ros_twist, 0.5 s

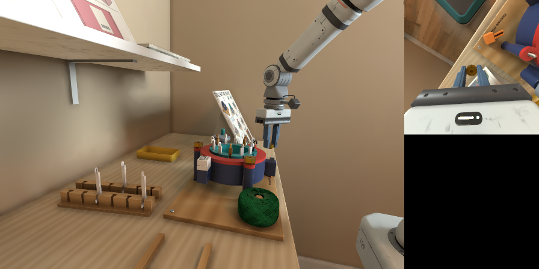R 402 -265 875, 0 1 -100, 67 74 0, 25. Base. Camera 362 482 1060, 36 -91 -22, -93 -37 3

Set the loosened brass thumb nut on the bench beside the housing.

twist: {linear: {x: 0.000, y: 0.002, z: -0.131}, angular: {x: 0.00, y: 0.00, z: -0.27}}
gripper: {position: 0.000}
cmd_vel: {linear: {x: 0.000, y: 0.000}, angular: {z: 0.000}}
